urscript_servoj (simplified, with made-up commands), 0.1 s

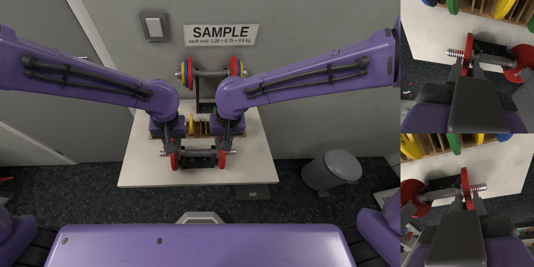R joints 148 17 42 122 -27 -61 78, 380 -75 983, 0 0 -100, 3 -100 0, 27. L joints 156 12 35 125 -19 -54 70, 373 90 982, 0 0 -100, 3 -100 0, 27. Torso joints 737. Base. Head 0 57. Camera 120 0 1440, 54 0 -84, 0 -100 0
right: servoj([2.5844, 0.2998, 0.7381, 2.1288, -0.4712, -1.0603, 1.3611])
right: rq_move(182)
left: servoj([2.7208, 0.2112, 0.6195, 2.1811, -0.3263, -0.9425, 1.2224])
left: rq_move(182)
set_torso([0.737])
set_base([0.000, 0.000, 0.0000])
set_head([-0.0011, 1.0009])

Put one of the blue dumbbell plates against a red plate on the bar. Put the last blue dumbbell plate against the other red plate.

right: servoj([2.5996, 0.3726, 0.7397, 2.0298, -0.3922, -1.2257, 1.3074])
left: servoj([2.7437, 0.2871, 0.5946, 2.0756, -0.2569, -1.1185, 1.1709])
